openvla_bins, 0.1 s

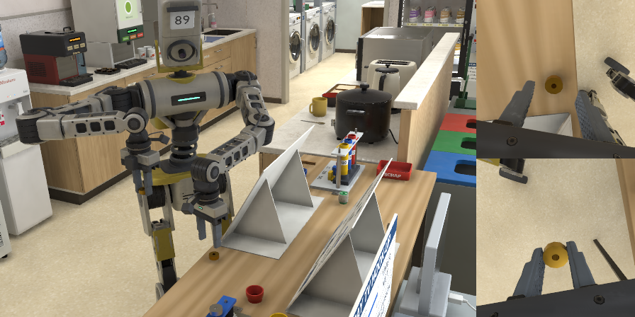R -271 89 1480, 3 93 37, 82 19 -55, 29. L -79 224 1427, 4 93 37, -69 -25 68, 53. Base. Camera 804, -4 -93 -37

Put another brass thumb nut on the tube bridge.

128 128 128 128 128 128 0 129 130 129 128 128 128 123 128 128 128
